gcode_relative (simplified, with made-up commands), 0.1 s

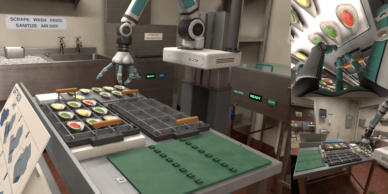R 462 -63 85, 8 5 -100, 12 99 6, 28, tips 0 -22 147, 111 -36 129, 13 18 147, -13 18 147, -111 -36 130. Base. Camera 1187 1079 377, -59 -77 -26, -80 60 3

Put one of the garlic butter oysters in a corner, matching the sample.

G91 G1 X-3.1 Y-30.7 Z-8.3 A-0.4 B0.9 C-0.2 S28.6
